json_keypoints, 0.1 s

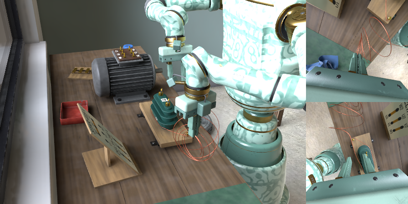R 410 65 223, -1 25 -97, 100 -5 -2, 34. L 454 317 183, 0 0 -100, -95 -31 0, 1. Base. Camera 788 1015 716, -25 -83 -49, -96 29 0
{"right": {"points": [410.7, 35.2, 338.9, 383.0, 66.4, 223.2, 436.6, 63.5, 222.0]}, "left": {"points": [453.6, 316.9, 302.9, 443.6, 313.4, 182.9, 463.6, 319.9, 182.9]}, "base": [0.0, 0.0, 0.000]}

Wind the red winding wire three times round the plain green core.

{"right": {"points": [402.8, 62.3, 341.0, 376.3, 93.6, 225.1, 429.9, 93.0, 225.1]}, "left": {"points": [453.7, 316.9, 302.9, 444.1, 313.6, 183.0, 463.2, 319.7, 182.9]}, "base": [-0.1, -0.2, 0.000]}
